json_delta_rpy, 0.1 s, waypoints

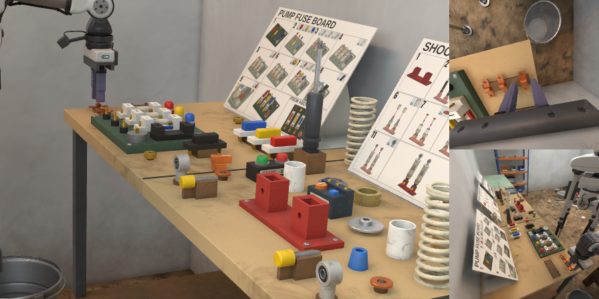R 712 75 807, 0 0 -100, 57 82 0, 28. Base. Camera -728 -1085 1208, 84 46 -28, 50 -87 6

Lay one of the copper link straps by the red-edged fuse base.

{"arm": {"position": {"x": -0.5, "y": 0.4, "z": -15.3}, "grip": 0.00}, "base": {"forward": 0.1, "left": -0.3, "turn_left": 0.0}}
